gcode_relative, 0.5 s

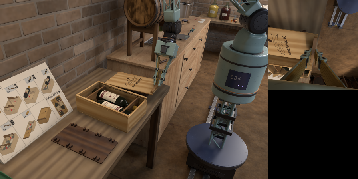R 397 -433 114, 50 0 -87, 2 100 1, 13. Camera 1475 -87 730, -78 -36 -52, -44 90 3

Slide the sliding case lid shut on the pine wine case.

G91 G1 X70.2 Y39.3 Z61.6 A-0.2 B0.1 C-0.9 S0.0
